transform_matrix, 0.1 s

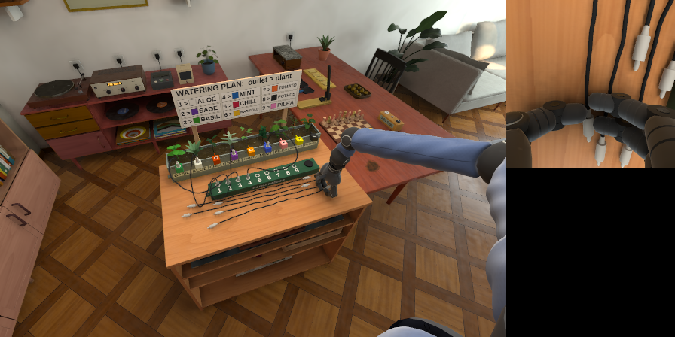R 798 -470 3, 14 0 -99, 96 24 13, 3, tips 0 -16 158, 15 6 161, -15 14 160. Base. Camera 136 -20 919, 68 -9 -73, -14 -99 0
matrix: -0.233 0.963 0.137 0.798 0.972 0.236 -0.003 -0.470 -0.035 0.132 -0.991 0.003; gripper: 0.003; thumb: 0.000 -0.016 0.158; index: 0.015 0.006 0.161; middle: -0.015 0.014 0.160
base: 0.000 0.000 0.000

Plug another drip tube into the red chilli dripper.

matrix: -0.233 0.963 0.138 0.798 0.972 0.236 -0.002 -0.470 -0.035 0.133 -0.990 0.002; gripper: 0.000; thumb: 0.000 -0.013 0.157; index: 0.015 0.005 0.158; middle: -0.015 0.011 0.159
